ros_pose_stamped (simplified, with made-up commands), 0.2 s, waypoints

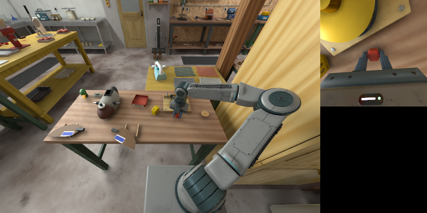R 474 35 23, 0 1 -100, -40 -91 -1, 31. Camera 19 151 601, 68 0 -73, 1 -100 0
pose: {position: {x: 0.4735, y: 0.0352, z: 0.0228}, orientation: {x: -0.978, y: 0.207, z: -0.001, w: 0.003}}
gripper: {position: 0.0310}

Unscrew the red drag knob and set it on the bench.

pose: {position: {x: 0.4726, y: 0.0366, z: 0.0233}, orientation: {x: -0.978, y: 0.206, z: -0.001, w: 0.003}}
gripper: {position: 0.0216}
